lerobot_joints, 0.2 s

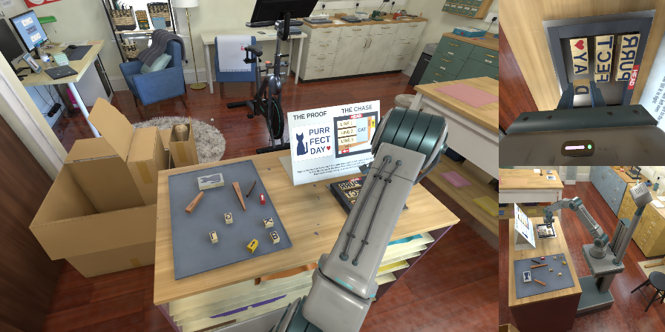R joints 51 48 -2 82 -1 48 -141, 429 -487 64, 0 -6 -100, 100 0 0, 29. Torso joints 561. Base. Camera 4 127 719, 72 -21 -67, -29 -96 0
{"j1.pos": 50.7, "j2.pos": 47.7, "j3.pos": -2.1, "j4.pos": 81.5, "j5.pos": -1.0, "j6.pos": 48.3, "j7.pos": -141.3, "grip.pos": 26, "t1.pos": 560.8, "forward.pos": 0.0, "left.pos": 0.0, "turn_left.pos": 0.0}

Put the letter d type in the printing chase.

{"j1.pos": 50.8, "j2.pos": 49.3, "j3.pos": -2.0, "j4.pos": 81.7, "j5.pos": -1.1, "j6.pos": 46.5, "j7.pos": -141.1, "grip.pos": 0, "t1.pos": 560.8, "forward.pos": 0.0, "left.pos": 0.0, "turn_left.pos": 0.0}
